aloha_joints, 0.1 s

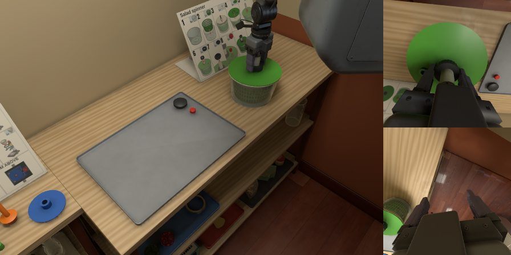R joints 21 -1 6 87 -10 -108 17, 540 -262 1102, 0 0 -100, -22 -98 0, 94. L joints 84 18 -124 84 -54 -2 16, 475 125 1029, 0 0 -100, -63 78 0, 57. Torso joints 774. Base. Camera -506 352 1693, 70 2 -72, 0 -100 -2
[1.466, 0.313, -2.169, 1.467, -0.935, -0.037, 0.283, 0.61, 0.359, -0.026, 0.105, 1.525, -0.183, -1.885, 0.303, 1.00, 0.774, 0.000, 0.000, 0.000]

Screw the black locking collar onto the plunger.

[1.469, 0.311, -2.180, 1.470, -0.926, -0.035, -0.157, 0.51, 0.359, -0.026, 0.106, 1.529, -0.183, -1.889, 0.302, 1.00, 0.773, 0.000, 0.000, 0.000]
